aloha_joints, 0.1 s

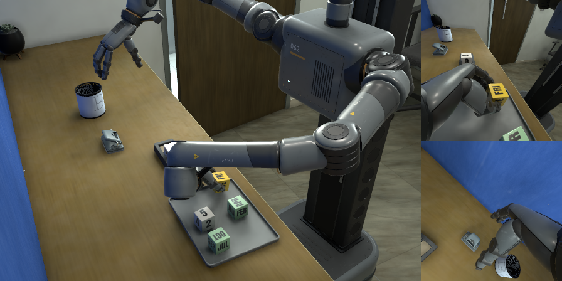R joints 33 101 -17 100 -86 66 -163, 544 -361 261, 0 0 -100, 100 0 0, 96, tips 17 -13 122, 29 106 123, 6 107 125, -18 107 121. L joints 75 37 -76 72 140 -85 -42, 467 15 49, -67 10 -73, 15 99 -1, 35, tips 17 -20 123, 26 -71 125, 6 -71 124, -13 -41 60. Torso joints 526. Base. Camera 1001 771 836, -46 -68 -57, -82 57 -1
[1.307, 0.642, -1.334, 1.261, 2.437, -1.480, -0.733, 0.36, 0.017, -0.020, 0.123, 0.026, -0.071, 0.125, 0.006, -0.071, 0.124, -0.013, -0.041, 0.060, 0.570, 1.764, -0.304, 1.741, -1.499, 1.157, -2.840, 1.00, 0.017, -0.013, 0.122, 0.029, 0.106, 0.123, 0.006, 0.107, 0.125, -0.018, 0.107, 0.121, 0.526, 0.000, 0.000, 0.000]

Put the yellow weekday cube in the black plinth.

[1.370, 0.763, -1.315, 1.518, 2.325, -1.273, -0.707, 0.21, 0.019, -0.039, 0.119, 0.025, -0.060, 0.123, 0.006, -0.062, 0.121, -0.013, -0.042, 0.057, 0.571, 1.763, -0.304, 1.739, -1.500, 1.158, -2.841, 1.00, 0.017, -0.013, 0.122, 0.029, 0.106, 0.124, 0.006, 0.107, 0.125, -0.018, 0.107, 0.121, 0.526, 0.000, 0.000, 0.000]
